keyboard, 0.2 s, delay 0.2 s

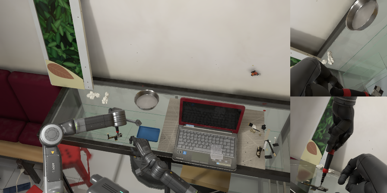R -140 1377 885, -62 57 53, -12 -74 66, 6, tips 17 32 106, 18 62 107, 7 44 75, -10 40 66, -21 39 60. L -214 1296 972, -33 94 5, -8 2 -100, 2, tips 15 -34 124, 16 -59 125, 6 -45 63, -10 -43 56, -22 -41 51. Camera 1422, -3 75 66, 100 5 0

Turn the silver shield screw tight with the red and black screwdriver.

R> x1 L> x2 thumb 0 2 1 index 0 -1 1
